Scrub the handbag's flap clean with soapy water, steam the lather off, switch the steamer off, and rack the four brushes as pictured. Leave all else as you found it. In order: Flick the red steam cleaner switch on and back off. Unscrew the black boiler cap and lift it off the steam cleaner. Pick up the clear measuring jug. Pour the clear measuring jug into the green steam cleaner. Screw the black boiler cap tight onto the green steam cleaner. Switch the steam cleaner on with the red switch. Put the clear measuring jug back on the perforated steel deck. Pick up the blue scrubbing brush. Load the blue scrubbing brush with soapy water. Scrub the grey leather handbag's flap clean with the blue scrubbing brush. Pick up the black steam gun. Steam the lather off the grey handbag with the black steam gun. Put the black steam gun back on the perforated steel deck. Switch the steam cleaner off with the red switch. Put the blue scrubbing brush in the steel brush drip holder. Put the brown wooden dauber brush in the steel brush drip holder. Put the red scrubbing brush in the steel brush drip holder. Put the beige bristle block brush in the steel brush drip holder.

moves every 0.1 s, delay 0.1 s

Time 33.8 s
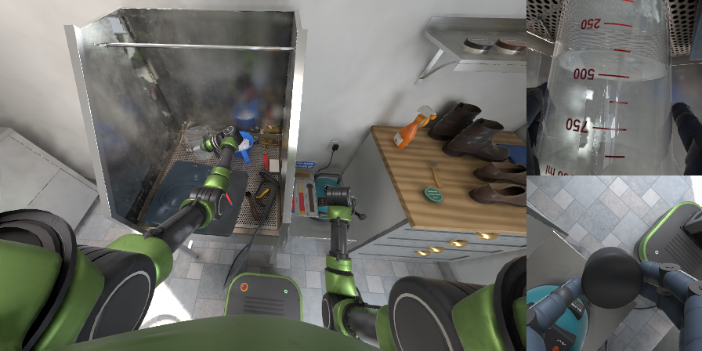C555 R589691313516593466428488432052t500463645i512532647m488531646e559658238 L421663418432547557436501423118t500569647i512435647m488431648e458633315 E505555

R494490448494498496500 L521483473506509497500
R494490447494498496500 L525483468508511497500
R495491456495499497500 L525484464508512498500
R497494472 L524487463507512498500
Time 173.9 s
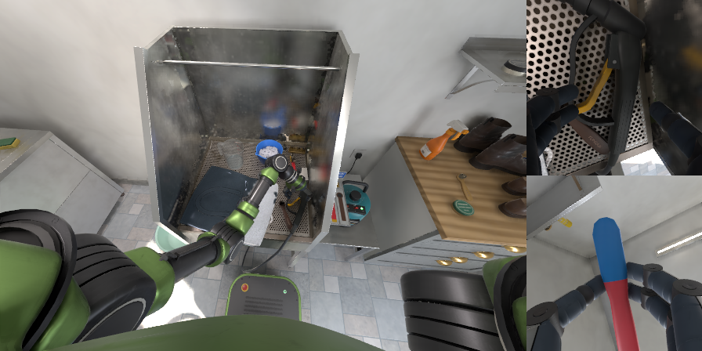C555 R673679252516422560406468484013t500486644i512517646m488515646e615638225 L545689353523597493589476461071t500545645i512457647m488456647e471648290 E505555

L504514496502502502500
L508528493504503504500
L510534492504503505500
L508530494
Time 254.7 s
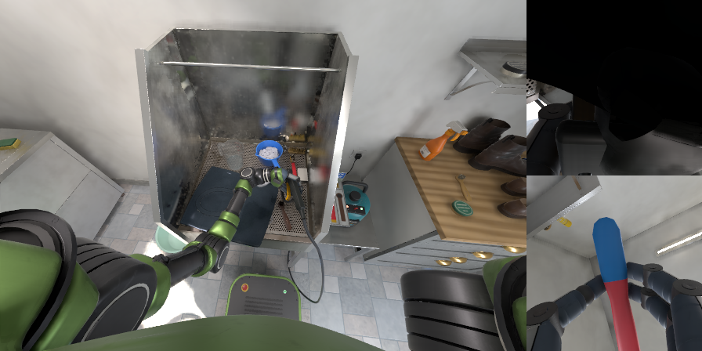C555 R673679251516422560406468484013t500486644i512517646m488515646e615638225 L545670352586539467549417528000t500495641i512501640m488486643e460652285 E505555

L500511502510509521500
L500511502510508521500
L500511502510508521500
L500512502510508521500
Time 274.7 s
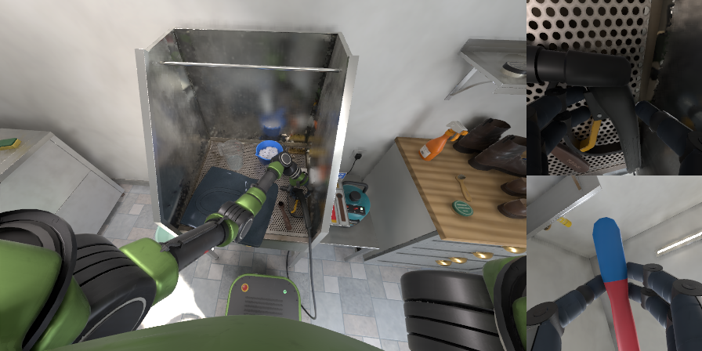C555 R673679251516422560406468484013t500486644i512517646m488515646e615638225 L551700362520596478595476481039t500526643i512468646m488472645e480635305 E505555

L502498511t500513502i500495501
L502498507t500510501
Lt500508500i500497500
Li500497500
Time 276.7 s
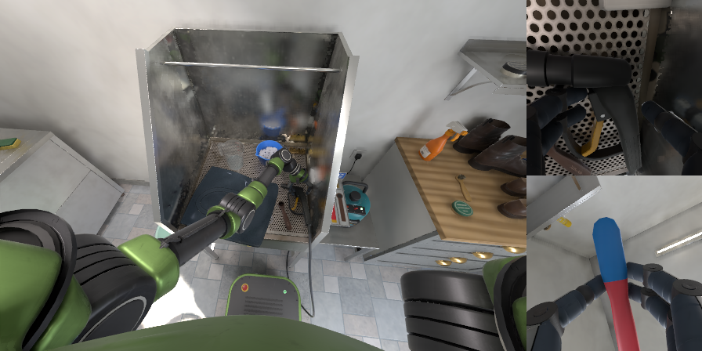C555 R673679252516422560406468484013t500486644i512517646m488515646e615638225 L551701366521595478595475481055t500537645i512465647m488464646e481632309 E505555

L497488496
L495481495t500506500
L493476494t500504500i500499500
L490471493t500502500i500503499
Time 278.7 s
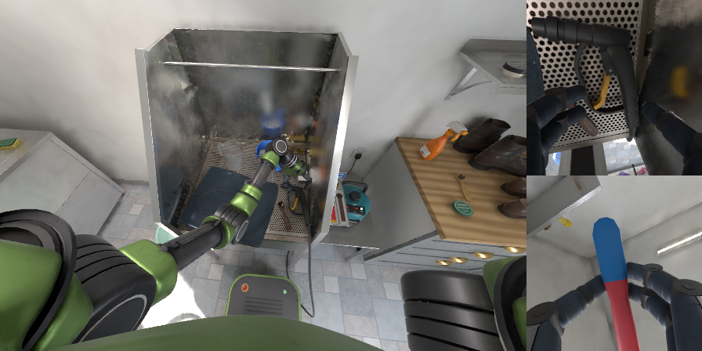C555 R673679251516422560406468484013t500486644i512517646m488515646e615638225 L544682362520596478595476481056t500537645i512464646m488464646e475639302 E505555

hold
hold
hold
hold
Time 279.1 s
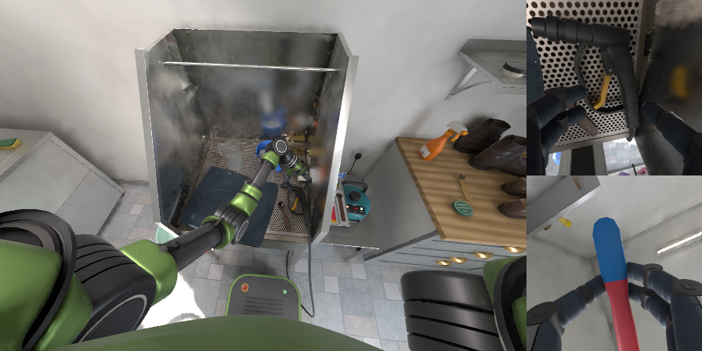C555 R673679251516422560406468484013t500486644i512517646m488515646e615638225 L544682362520596478595476481056t500537645i512464646m488464646e475639302 E505555

hold
hold
hold
hold
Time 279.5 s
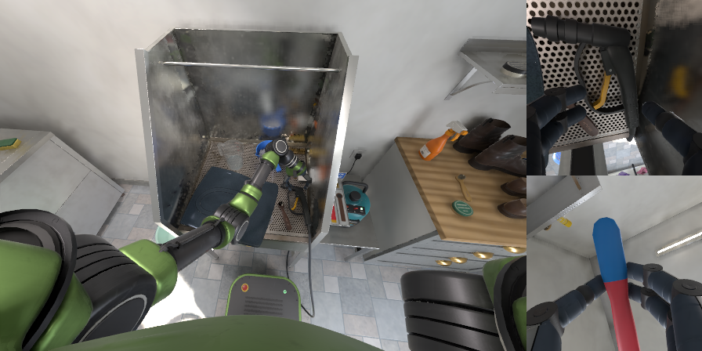C555 R673679251516422560406468484013t500486644i512517646m488515646e615638225 L544682362520596478595476481056t500537645i512464646m488464646e475639302 E505555

hold
hold
hold
hold
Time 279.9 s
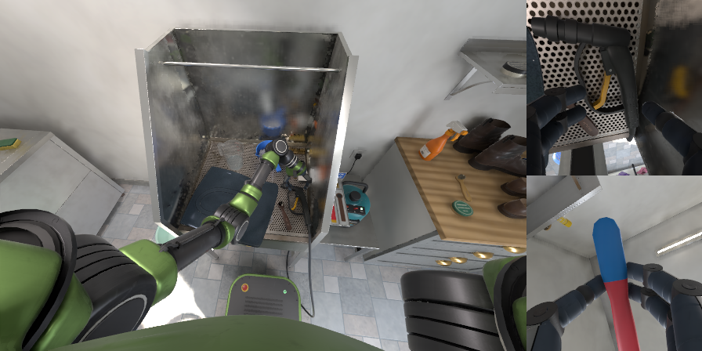C555 R673679251516422560406468484013t500486644i512517646m488515646e615638225 L544682362520596478595476481056t500537645i512464646m488464646e475639302 E505555

hold
hold
hold
hold
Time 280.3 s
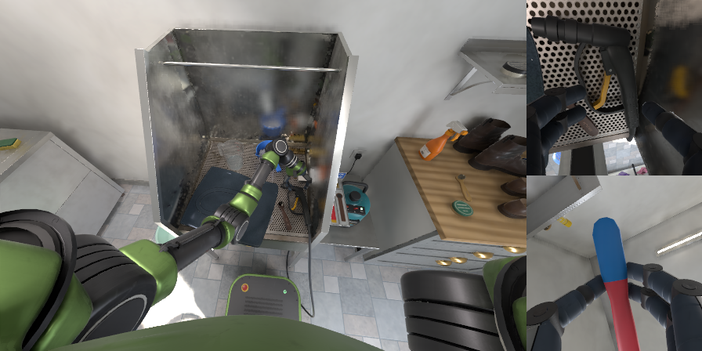C555 R673679251516422560406468484013t500486644i512517646m488515646e615638225 L544682362520596478595476481056t500537645i512464646m488464646e475639302 E505555

hold
hold
hold
hold
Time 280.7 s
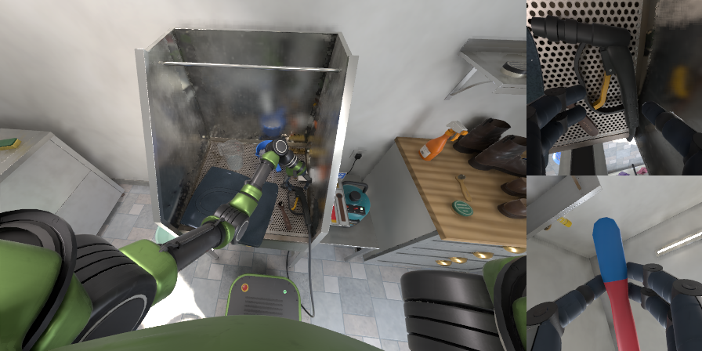C555 R673679251516422560406468484013t500486644i512517646m488515646e615638225 L544682362520596478595476481056t500537645i512464646m488464646e475639302 E505555

hold
hold
hold
hold
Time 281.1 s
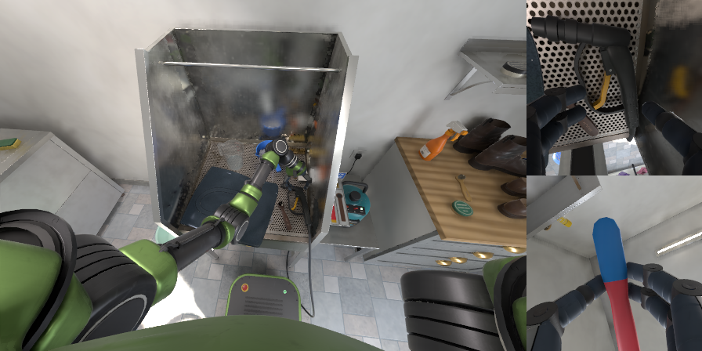C555 R673679251516422560406468484013t500486644i512517646m488515646e615638225 L544682362520596478595476481056t500537645i512464646m488464646e475639302 E505555

hold
hold
hold
hold
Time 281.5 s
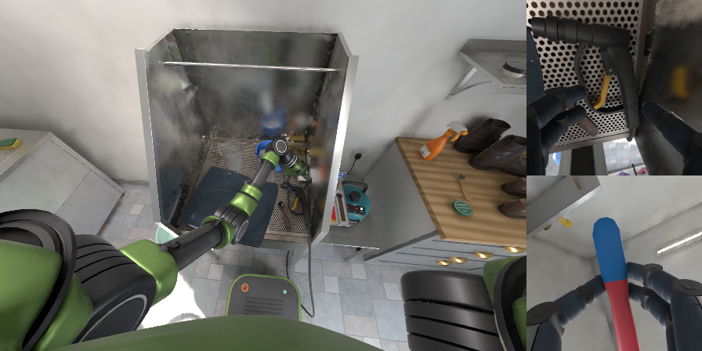C555 R673679251516422560406468484013t500486644i512517646m488515646e615638225 L544682362520596478595476481056t500537645i512464646m488464646e475639302 E505555

hold
hold
hold
hold
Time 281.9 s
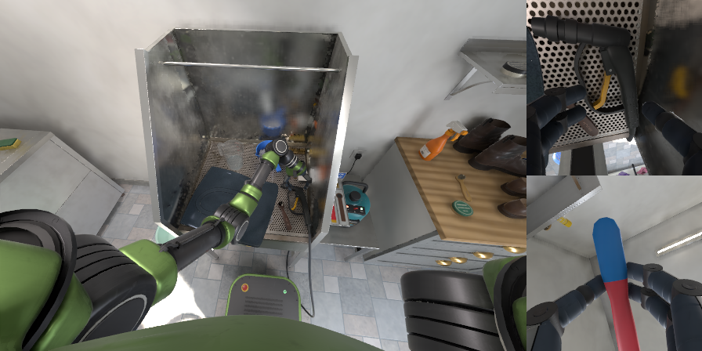C555 R673679251516422560406468484013t500486644i512517646m488515646e615638225 L544682362520596478595476481056t500537645i512464646m488464646e475639302 E505555

hold
hold
hold
hold
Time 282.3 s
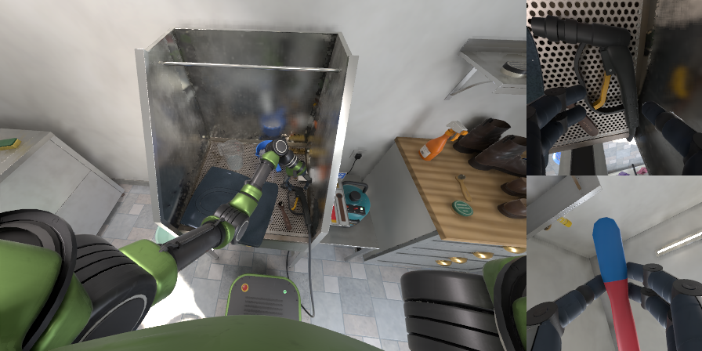C555 R673679251516422560406468484013t500486644i512517646m488515646e615638225 L544682362520596478595476481056t500537645i512464646m488464646e475639302 E505555

hold
hold
hold
hold
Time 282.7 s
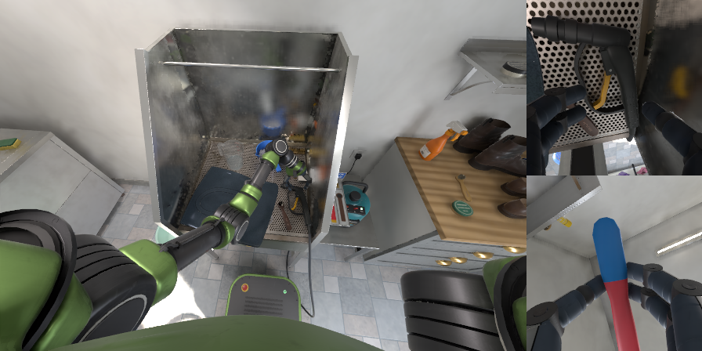C555 R673679251516422560406468484013t500486644i512517646m488515646e615638225 L544682362520596478595476481056t500537645i512464646m488464646e475639302 E505555

hold
hold
hold
hold
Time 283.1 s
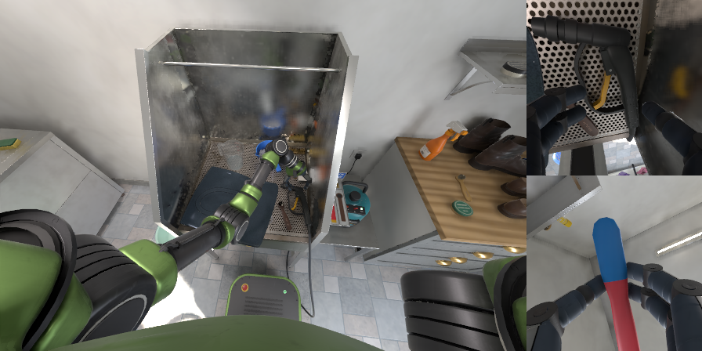C555 R673679251516422560406468484013t500486644i512517646m488515646e615638225 L544682362520596478595476481056t500537645i512464646m488464646e475639302 E505555

hold
hold
hold
hold
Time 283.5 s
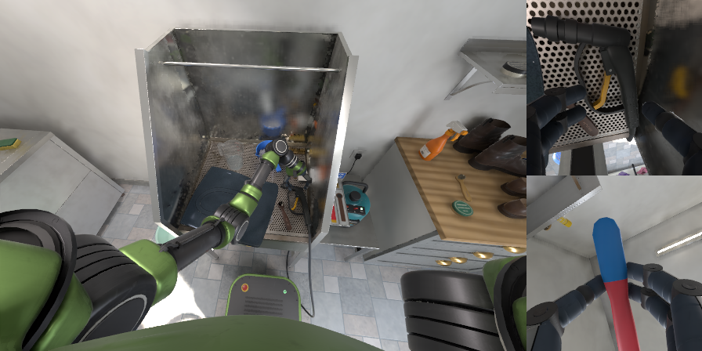C555 R673679251516422560406468484013t500486644i512517646m488515646e615638225 L544682362520596478595476481056t500537645i512464646m488464646e475639302 E505555

hold
hold
hold
hold
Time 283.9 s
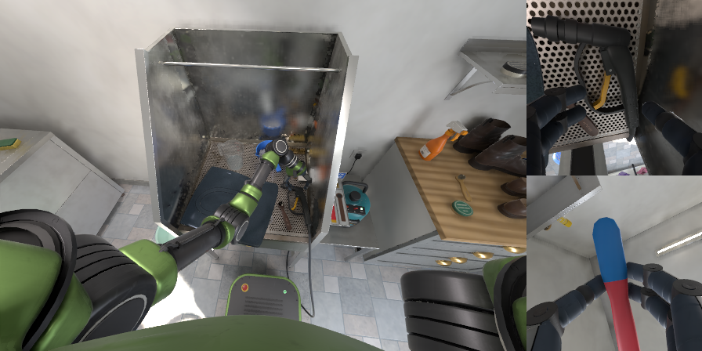C555 R673679251516422560406468484013t500486644i512517646m488515646e615638225 L544682362520596478595476481056t500537645i512464646m488464646e475639302 E505555

hold
hold
hold
hold
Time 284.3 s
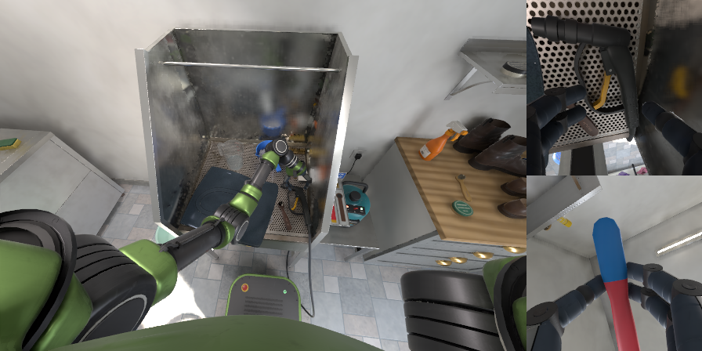C555 R673679251516422560406468484013t500486644i512517646m488515646e615638225 L544682362520596478595476481056t500537645i512464646m488464646e475639302 E505555

hold
hold
hold
hold
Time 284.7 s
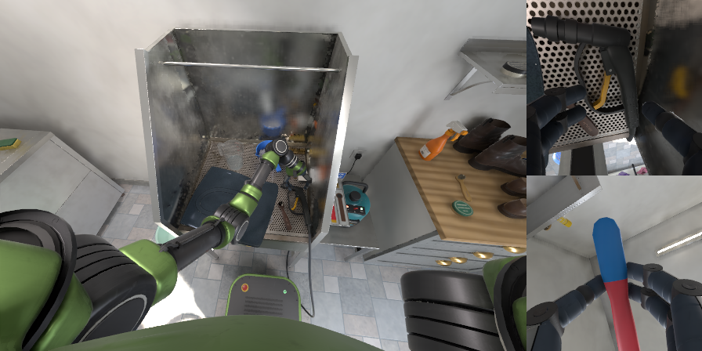C555 R673679251516422560406468484013t500486644i512517646m488515646e615638225 L544682362520596478595476481056t500537645i512464646m488464646e475639302 E505555

hold
hold
hold
hold
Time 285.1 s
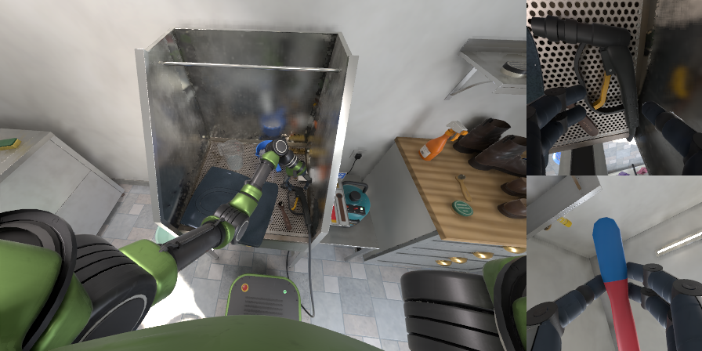C555 R673679251516422560406468484013t500486644i512517646m488515646e615638225 L544682362520596478595476481056t500537645i512464646m488464646e475639302 E505555

hold
hold
hold
hold
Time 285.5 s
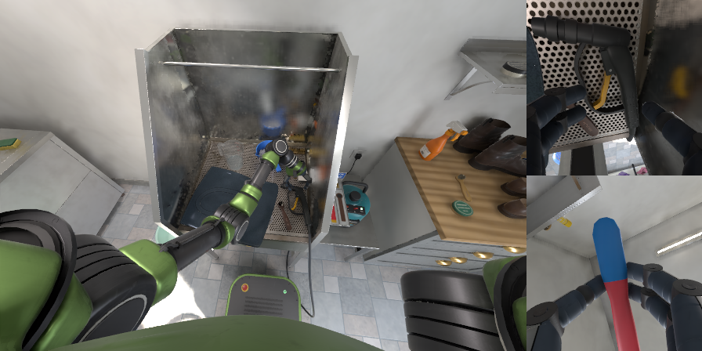C555 R673679251516422560406468484013t500486644i512517646m488515646e615638225 L544682362520596478595476481056t500537645i512464646m488464646e475639302 E505555

hold
hold
hold
hold
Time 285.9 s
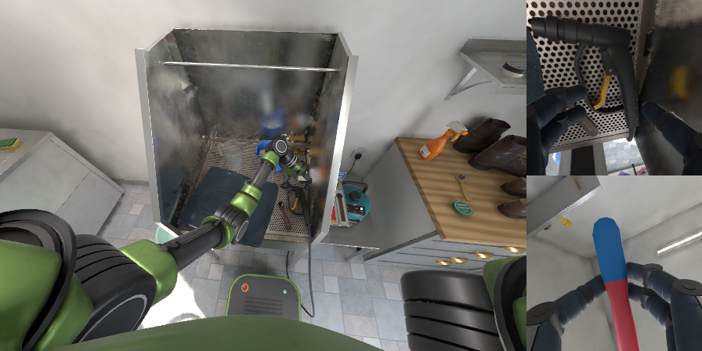C555 R673679251516422560406468484013t500486644i512517646m488515646e615638225 L544682362520596478595476481056t500537645i512464646m488464646e475639302 E505555

hold
hold
hold
hold
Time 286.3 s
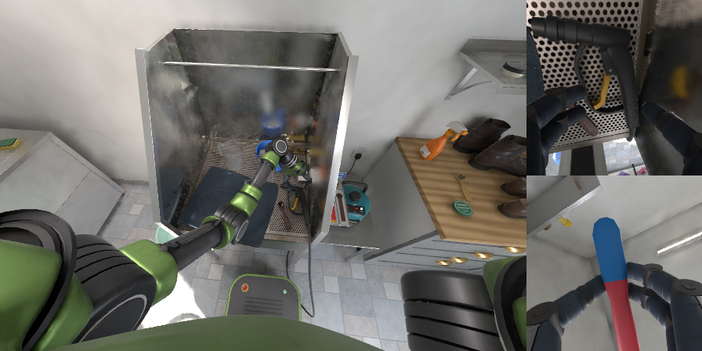C555 R673679251516422560406468484013t500486644i512517646m488515646e615638225 L544682362520596478595476481056t500537645i512464646m488464646e475639302 E505555

hold
hold
hold
hold
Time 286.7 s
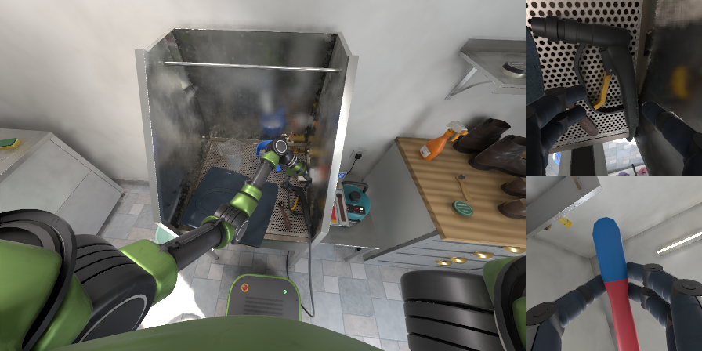C555 R673679251516422560406468484013t500486644i512517646m488515646e615638225 L544682362520596478595476481056t500537645i512464646m488464646e475639302 E505555

hold
hold
hold
hold
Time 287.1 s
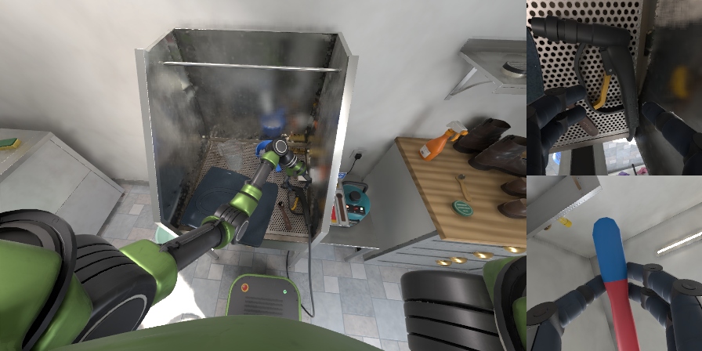C555 R673679251516422560406468484013t500486644i512517646m488515646e615638225 L544682362520596478595476481056t500537645i512464646m488464646e475639302 E505555

hold
hold
hold
L493490479499499500500t500497500i500503500m500503500
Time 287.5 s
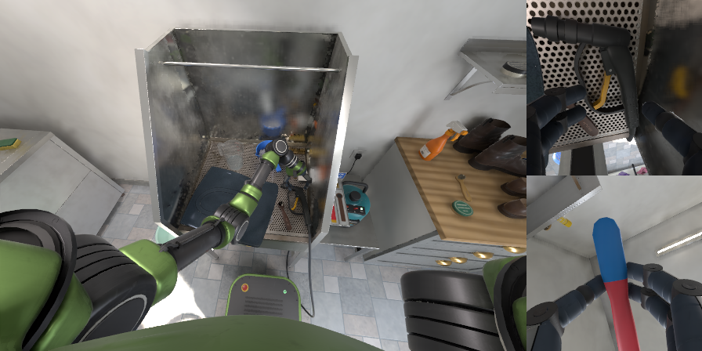C555 R673679251516422560406468484013t500486644i512517646m488515646e615638225 L544682362520596478595476481056t500537645i512464646m488464646e475639302 E505555

L487480459499497500500t500495500i500505500m500505500
L485473441499496500500i500505500
L487469435499495500500t500499500i500501500m500501500
L490469434499495501500t500493499i500506499m500505499
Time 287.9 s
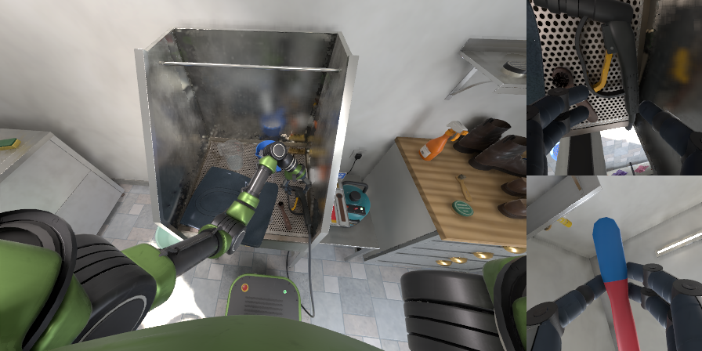C555 R673679251516422560406468484013t500486644i512517646m488515646e615638224 L541676350520595478596476484048t500533645i512468647m488468646e470648289 E505555

L492469434499495500500t500498500i500502500m500502500
L493469434499495500500t500493499i500505499m500505499
L494469434499495499500t500502501i500499501m500500501
L497469434499495499500t500502501
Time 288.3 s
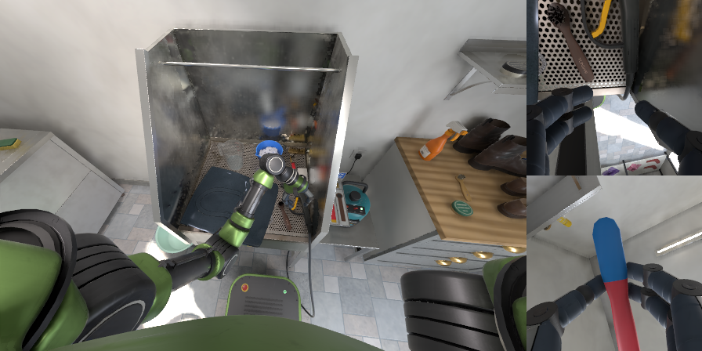C555 R673679252516422560406468484013t500486644i512517646m488515646e615638225 L539664325522595480597476491039t500528645i512472646m488472646e465654275 E505555

L503469435498495498500
L515470438497495498500
L524473445496496498500
L522481462497497499500
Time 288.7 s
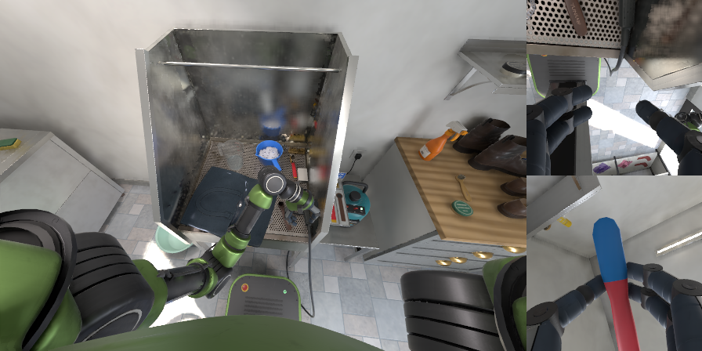C555 R673679252516422560406468484013t500486644i512517646m488515646e615638225 L543654305525595479597474497044t500531646i512470647m488470647e463656267 E505555

L513490480
hold
hold
hold
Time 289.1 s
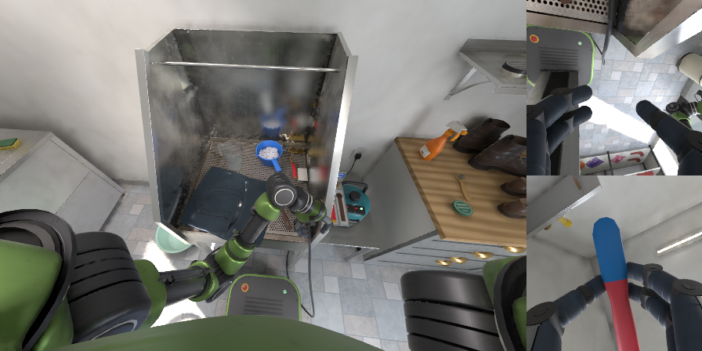C555 R673679252516422560406468484013t500486644i512517646m488515646e615638225 L546652300525594478597474499044t500531646i512470647m488470647e464656266 E505555

hold
hold
hold
hold
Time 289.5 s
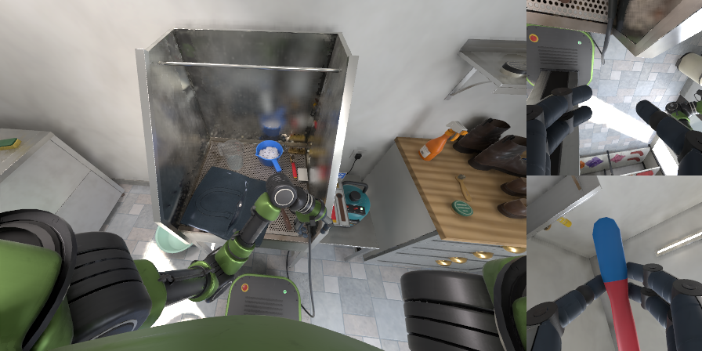C555 R673679252516422560406468484013t500486644i512517646m488515646e615638225 L546652300525594478596474499044t500531646i512470647m488470647e464656266 E505555

hold
hold
hold
hold
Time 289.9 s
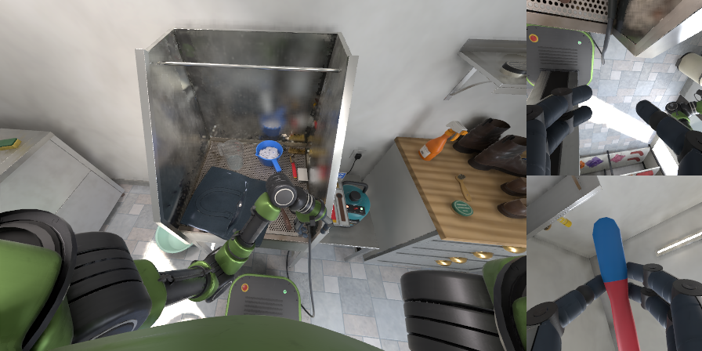C555 R673679252516422560406468484013t500486644i512517646m488515646e615638225 L546652300525594478596474499044t500531646i512470647m488470647e464656266 E505555

hold
hold
hold
hold
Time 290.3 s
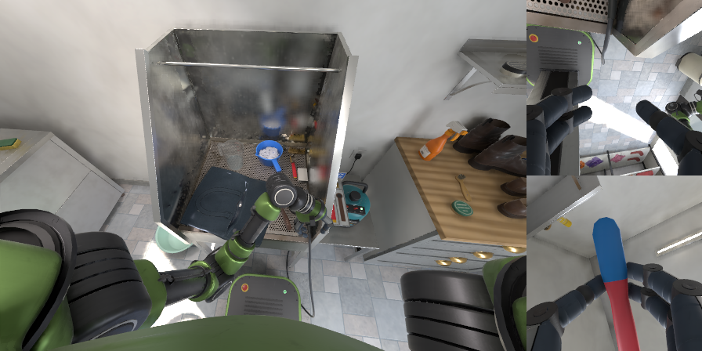C555 R673679252516422560406468484013t500486644i512517646m488515646e615638225 L546652300525594478596474499044t500531646i512470647m488470647e464656266 E505555

hold
hold
hold
hold
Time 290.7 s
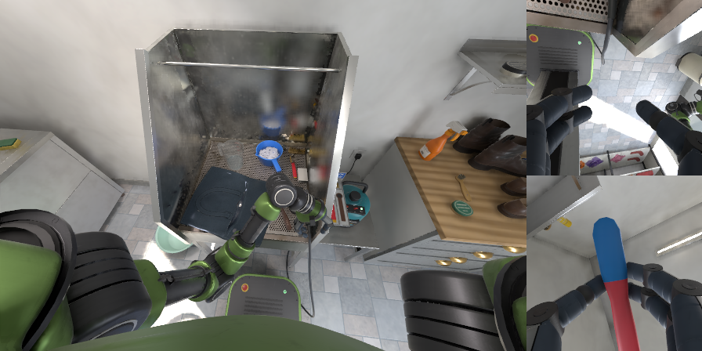C555 R673679252516422560406468484013t500486644i512517646m488515646e615638225 L546652300525594478596474499044t500531646i512470647m488470647e464656266 E505555

B500499500
B499492500
B497481499
B496469499
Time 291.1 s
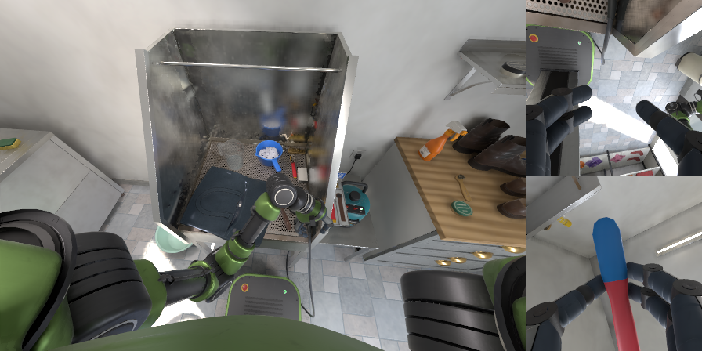C555 R674679251516422560406469484013t500486644i512517646m488515646e618638224 L547652300526594478596473499044t500531646i512470647m488470647e467656266 E505555

B494459499
B493451498
B492446498
B493445498
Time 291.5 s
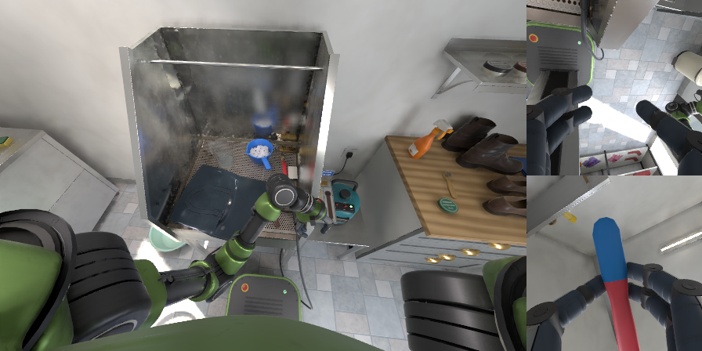C555 R673679252516422560406468484013t500486644i512517646m488515646e618638224 L546652300525594478596474499044t500531646i512470647m488470647e468656266 E505555

B493446498
B493450498
B494457499
B495465499
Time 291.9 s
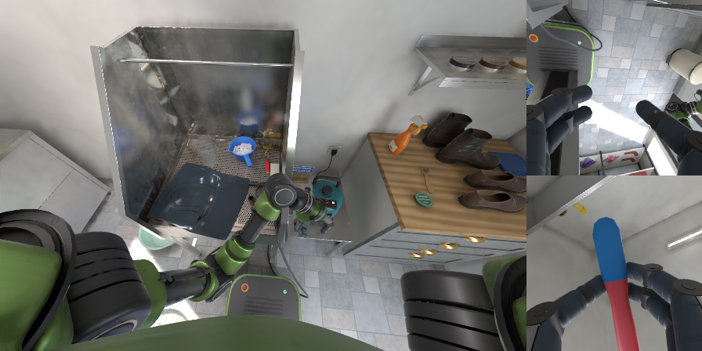C555 R672680252516422560407468484013t500486644i512517646m488515646e616638225 L546652300525594478597474499044t500531646i512470647m488470647e465656266 E505555

B496475499
B498487499
hold
hold
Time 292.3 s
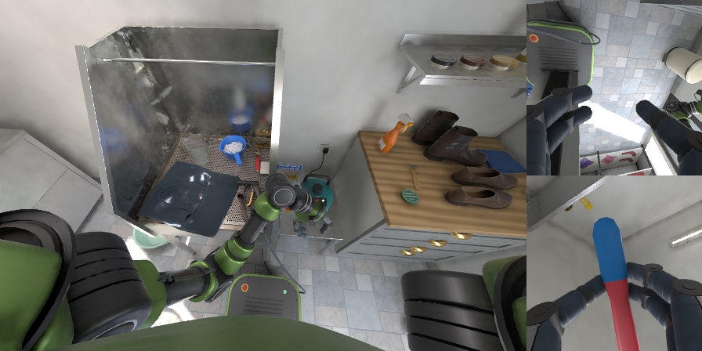C555 R672680252516422560407468484013t500486644i512517646m488515646e613638225 L545652300525594478597474499044t500531646i512470647m488470647e462656267 E505555

hold
hold
hold
hold
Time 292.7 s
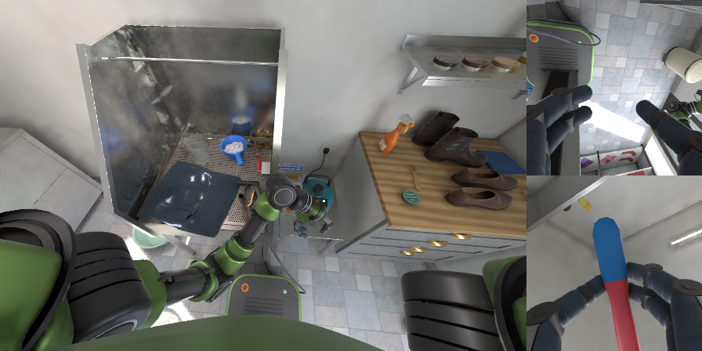C555 R673679252516422560406468484013t500486644i512517646m488515646e615638225 L546652300525594478596474499044t500531646i512470647m488470647e465656266 E505555

hold
hold
hold
hold
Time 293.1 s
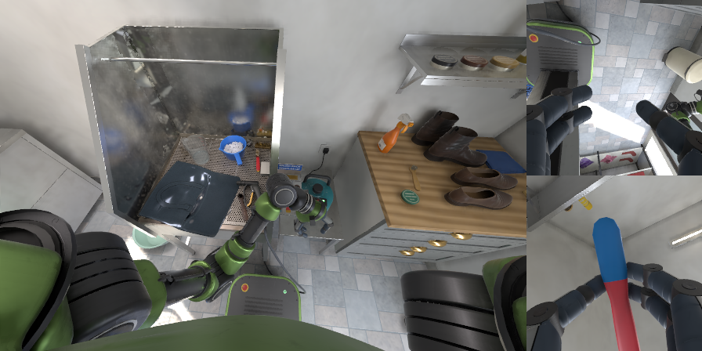C555 R673679252516422560406468484013t500486644i512517646m488515646e615638225 L546652300525594478596474499044t500531646i512470647m488470647e464656266 E505555

hold
hold
hold
hold
